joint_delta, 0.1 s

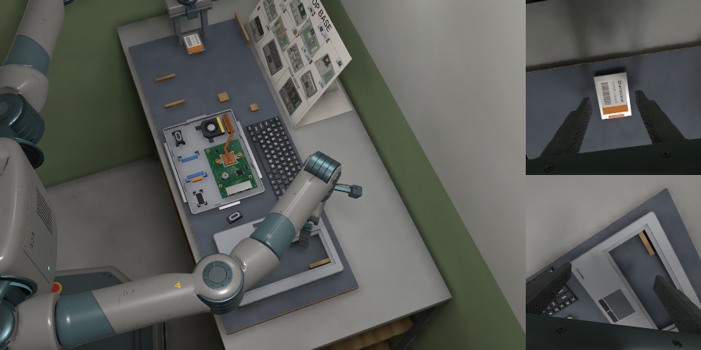R joints 90 -3 -91 47 -90 89 -104, 746 51 971, 0 0 -100, -45 -89 0, 128. L joints 101 83 -116 76 95 -76 -84, 480 737 900, 0 0 -100, 97 24 0, 68. Torso joints 724. Base. Camera 525 -632 2510, 6 47 -88, 99 -11 1

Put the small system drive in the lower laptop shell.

R500500500499500500500500 L485493491494504521502500 B500500500
